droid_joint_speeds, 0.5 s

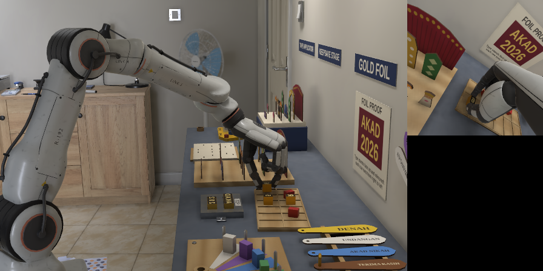R joints -26 20 95 -57 53 61, 694 201 841, 5 -2 -100, 92 -40 5, 7, tips 21 44 176, 23 83 178, 9 61 101, -14 57 90, -30 56 81. Torso joints 320. Base. Camera 86 -990 1298, 33 92 -23, 94 -34 -3

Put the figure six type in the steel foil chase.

[0.00, -0.04, -0.06, 0.04, 0.09, -0.12, 1.00, 0.000, 0.000, 0.000, 0.000, -0.002, -0.001, 0.000, 0.001, -0.014, -0.001, 0.002, -0.015, 0.000, 0.004, -0.012, 0.000, 0.000, 0.000, 0.000]
